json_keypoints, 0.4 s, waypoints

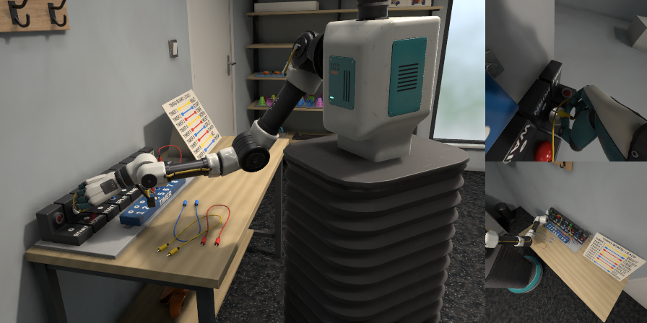R 635 -480 813, 59 -69 -43, 76 65 0, 0, tips 18 35 106, 19 56 108, 6 45 63, -10 42 56, -22 42 51. Base. Camera 641 673 1307, -40 -85 -34, -90 43 -3
{"arm": {"points": [563.8, -397.7, 864.6, 626.8, -486.6, 813.4, 642.2, -473.4, 813.3], "thumb": [17.7, 35.2, 106.0], "index": [18.9, 56.1, 108.2], "middle": [6.5, 44.8, 62.8], "ring": [-9.9, 42.2, 56.3], "little": [-21.7, 41.5, 51.4]}, "base": [0.0, 0.0, 0.000]}

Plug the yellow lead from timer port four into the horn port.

{"arm": {"points": [576.4, -380.2, 870.8, 619.6, -480.4, 819.8, 637.1, -470.8, 819.8], "thumb": [20.4, 54.1, 95.0], "index": [22.5, 37.4, 95.0], "ring": [-10.0, 41.7, 56.8], "little": [-21.0, 40.3, 52.6]}}
